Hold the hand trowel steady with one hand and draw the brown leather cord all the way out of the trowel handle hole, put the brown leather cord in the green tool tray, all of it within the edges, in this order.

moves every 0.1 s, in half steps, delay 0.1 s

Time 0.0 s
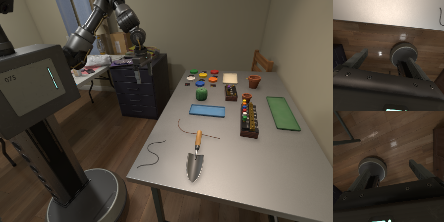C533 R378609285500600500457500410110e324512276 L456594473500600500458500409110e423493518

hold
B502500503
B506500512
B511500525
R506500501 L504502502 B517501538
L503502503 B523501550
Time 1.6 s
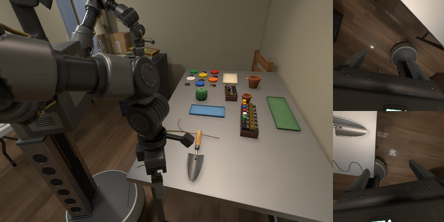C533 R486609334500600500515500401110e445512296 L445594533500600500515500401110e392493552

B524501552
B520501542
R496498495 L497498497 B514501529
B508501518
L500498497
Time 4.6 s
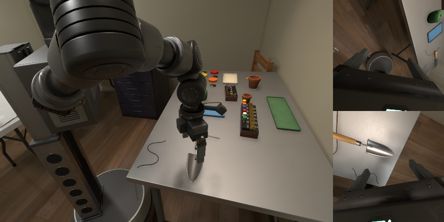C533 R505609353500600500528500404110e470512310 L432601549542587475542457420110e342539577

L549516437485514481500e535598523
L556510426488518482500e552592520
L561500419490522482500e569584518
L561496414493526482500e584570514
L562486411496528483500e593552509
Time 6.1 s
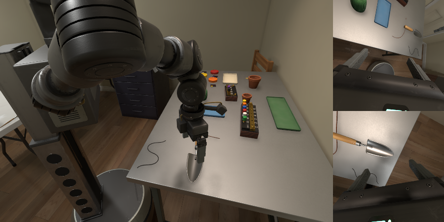C533 R505609353500600500528499404110e470512310 L466590490544576452463467413110e408553575

L508480460524520488500e557438466
L508480465522518489500e549438465
L506484472522516489500e542444466
L505484481521512491500e535446467
L503488485518510490500e526452471
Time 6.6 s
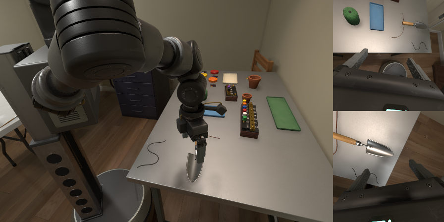C533 R505609353500600500528500404110e470512310 L467585482545580461448489415110e420538566

L503490487515508493500e519460476
L502492490513506494500e515464480
L502494493509504495500e510474484
L500496497506504498500
hold
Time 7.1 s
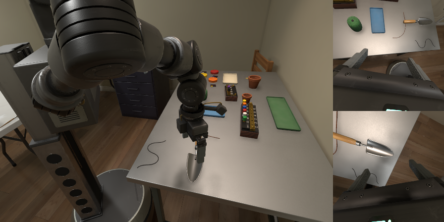C533 R505609353500600500528500404110e470512310 L468583479547582467443500418110e424530561

hold
hold
R501500504502496499497 L505504491500500500496
R502500509502492499487 L511508478500500500486e518488480
R505500519503486497500 L522518461e529474466
R509502526505480496485 L531524446500500500480e546478449
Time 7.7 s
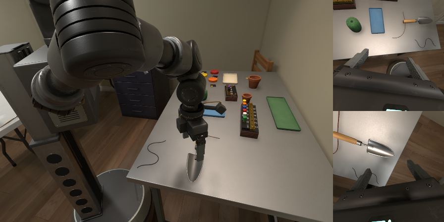C533 R505609354501600500532500405097e470512310 L469584477547582467443500418096e427528558

R512502537508472494500 L543534426e573496428
R513502544508464491483 L552540411500500500479
R516502551510458490500 L556546400
R517502559510454490488 L559548395499500498479
R516500561512454490500 L557548396
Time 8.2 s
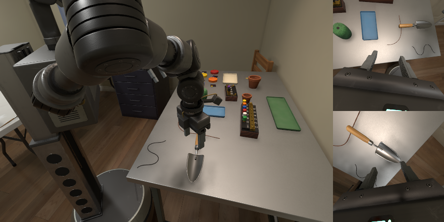C533 R508610365506599508558503419059e474512314 L482594456546582467443500418054e447531536

R515500563512452490496 L557548396500498497485
R515500560512452490500 L557546399e553536395
R514502558511454488500 L554544402499500498496e541532402
R513502557510458490500 L550540410
R512500552510460490500 L547536418
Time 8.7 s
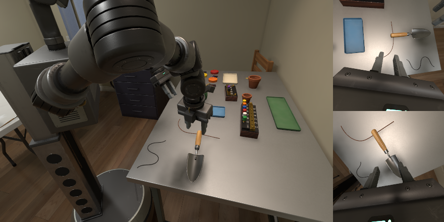C533 R512610380509597521586503449052e478513319 L496606430547582468443500418028e460540511

R510500541508468494500 L538530436
R508498532506474495500 L528522449
R503498523505482496500 L519514464
R503500516505490496500 L512510477
R501500507502496499500
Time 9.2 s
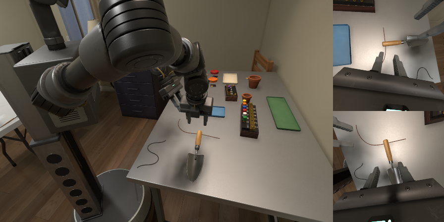C533 R515610389508596528596500471052e480514322 L504612416547582467443500418028e463546499

hold
R500498500500500500500
hold
hold
R498504501 L500504500
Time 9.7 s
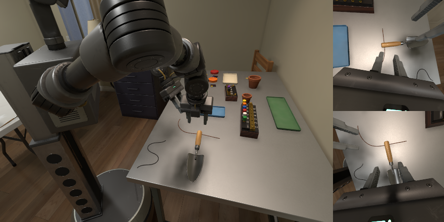C533 R515610390508595529596500472052e480514322 L504613416548582467443500418028e463546498

R498516501e500520497 L500516500e499510496
R500534500e500538497 L500532500e499528496
R500548500e500550497 L500548500e500544497
R502556499e503552500 L502556499e502554499
R500558500e503552500 L500558500e502556499
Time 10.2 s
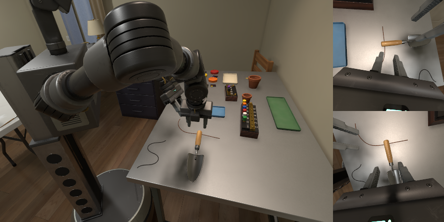C533 R515618390508595529596500472052e481523322 L504620416548582467443500418028e463554498

R500552500e503550500 L498550501e502552499
R498542501e500544500 L498542501e500544500
R498540501e499542498 L500540500e500542500
R500532500e496538498 L500532500e499536498
R500520500e496526498 L500518500e499522498
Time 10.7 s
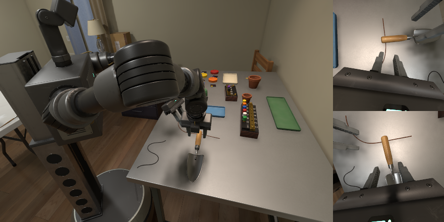C533 R515630390508595529596500472052e481535322 L504633416548582467443500418028e463566498

hold
hold
hold
hold
hold
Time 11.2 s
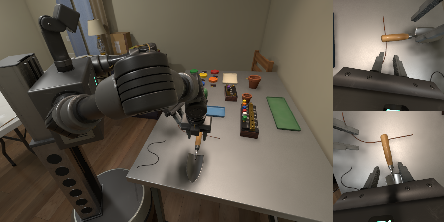C533 R515632390508595529596500472052e480536322 L504634416548582467443500418028e463566498

R501510504 L504510499
R505520509500498500495 L509518498500500500495
R507536515 L514532499501500502500
R510548518500496500494 L519542498501502502494
R509550514 L517544499
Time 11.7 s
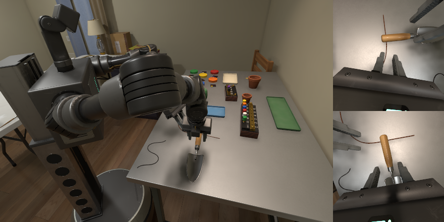C533 R516637392508595529596500473046e484540325 L507638415547582468443500418022e464571497

R506544508 L512538498
R503530503 L504524499
R498520501 L500516500
hold
hold
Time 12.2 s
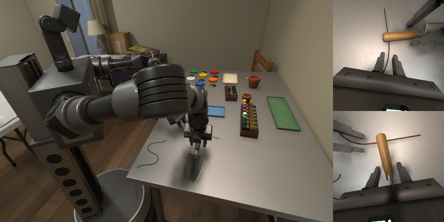C533 R517646393507595529597500474046e487544327 L509646415547582467442500418022e464576497

L500502500
R500500500
hold
R500502500 L499504498
R500506500 L499508498
R500500500 L500500500 B500500500
hold
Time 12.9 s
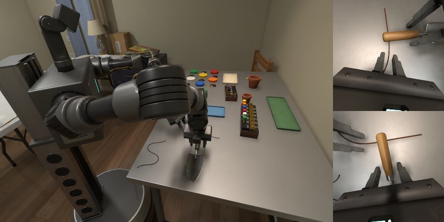C533 R517646394508595529597500474046e487544327 L509646415547582467443500418021e464576497

hold
hold
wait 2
R500500500500500500460 L500500500500500500478
R500500500500500500460
R500500500500500500460
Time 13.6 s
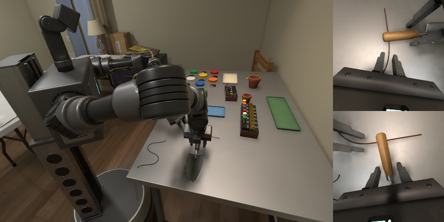C533 R517646393507595529597500474046e487544327 L509646415547582467442500418016e464576497

R500500500500500500461
L500500500
hold
hold
hold
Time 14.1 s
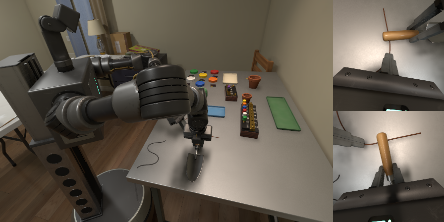C533 R517646393507595529597500474024e487544327 L509646415547582467442500418000e464576497

L495496504
L491490508
L484480518
L477470526
L468460534
